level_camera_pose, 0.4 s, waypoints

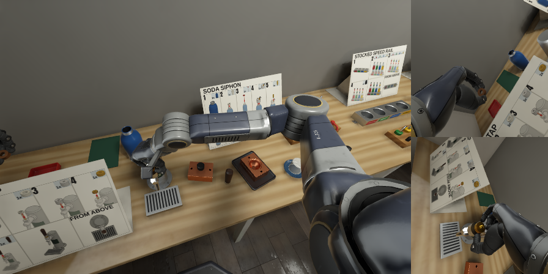R -173 508 306, 1 100 1, -94 1 34, 20, tips 17 22 106, 17 71 107, 6 43 74, -10 40 64, -22 40 57. L -482 349 252, -21 94 27, -11 25 -96, 14, tips 15 -31 125, 23 -60 125, 6 -60 125, -10 -43 56, -22 -42 51. Base. Head -17 49. Camera 726, 0 75 66, 100 0 0
R457627326501600501406501534020t500500500i500500500m500500500r500500500l500500500 L379587313479594527489525404014t500500500i500500500m500500500r500500500l500500500 B500500500 E500500

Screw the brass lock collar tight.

R456627327500600500404500472021t500500501m500500499r500500502l500500501 L379587313479594527489525404000t501489497i499505499m500504498l501501501 E501500
